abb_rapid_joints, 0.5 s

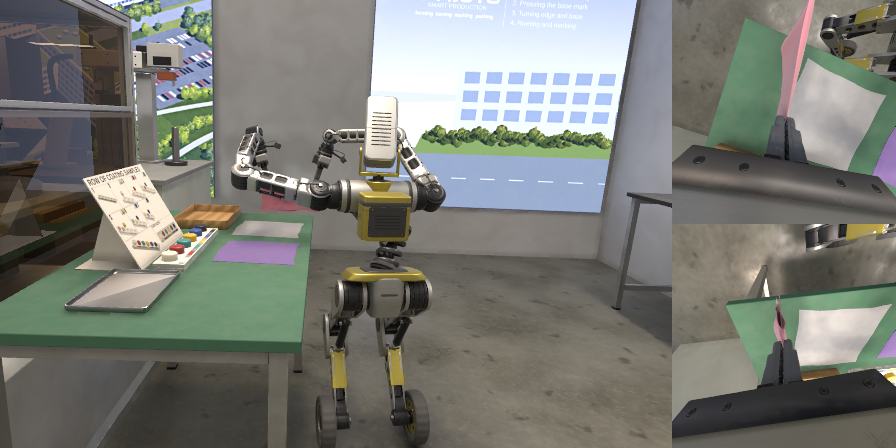R joints 140 -17 -116 61 -21 71 -28, 371 197 181, 0 29 -96, -100 0 0, 2. L joints 127 75 -96 87 117 -115 -67, 370 404 182, 1 -30 -95, -100 0 -1, 2. Torso joints 221. Base. Camera -1679 454 460, 96 -17 -22, -16 -99 5
T_ROB_R: MoveAbsJ [140.3,-17.0,-116.0,61.4,-20.7,70.8,-27.7], vmax, fine, tool0;
T_ROB_R: g_MoveTo 2.1;
T_ROB_L: MoveAbsJ [127.4,75.3,-95.7,87.3,117.2,-115.1,-67.5], vmax, fine, tool0;
T_ROB_L: g_MoveTo 2.2;
Set_torso [220.7];
Set_base [0.0,0.0,0.0];

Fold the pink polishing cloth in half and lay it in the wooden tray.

T_ROB_R: MoveAbsJ [140.3,-17.0,-116.0,61.4,-20.7,70.8,-27.6], vmax, fine, tool0;
T_ROB_R: g_MoveTo 3.4;
T_ROB_L: MoveAbsJ [127.5,75.5,-95.6,87.3,117.1,-115.2,-67.6], vmax, fine, tool0;
T_ROB_L: g_MoveTo 3.5;
Set_base [26.3,2.5,11.5];
